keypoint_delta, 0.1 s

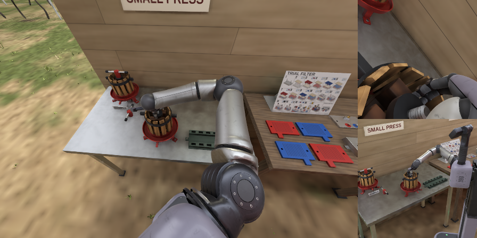R -121 515 443, 0 100 -1, 9 1 100, 47, tips 13 9 104, 20 68 106, 5 69 105, -8 36 47. Base. Head -40 52. Camera 713, 0 79 61, 100 0 0

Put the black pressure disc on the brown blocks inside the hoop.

R499501500501499505500499496t500499500i500501500m500501500r500500500 B500500500
